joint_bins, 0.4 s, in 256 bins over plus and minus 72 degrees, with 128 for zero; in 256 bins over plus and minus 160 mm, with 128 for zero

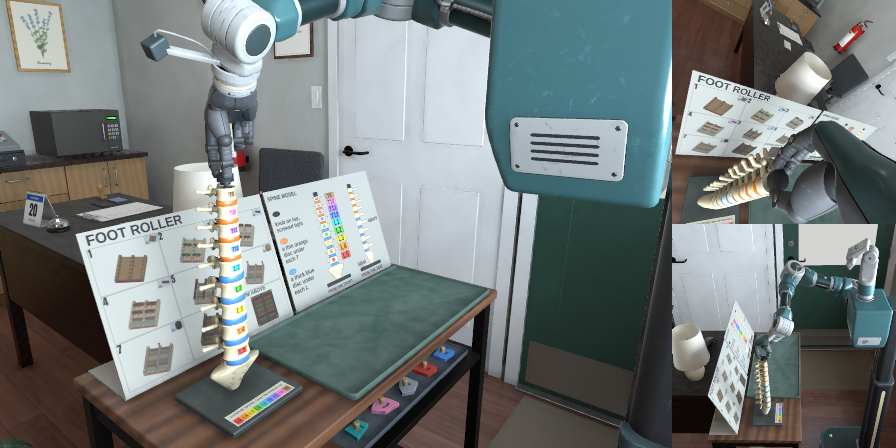R joints 113 -3 -108 91 81 -90 121, 510 143 405, -1 2 -100, 87 -49 -1, 20, tips 13 28 124, 24 62 125, 6 64 126, -10 43 56, -22 42 51. Torso joints 825. Base. Camera -90 606 522, 61 -75 -27, -78 -63 -1

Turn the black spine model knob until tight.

112 112 139 87 142 88 176 12 128 128 128 128 129 129 128 128 128 128 128 128 128 128 128 128 128 128 128
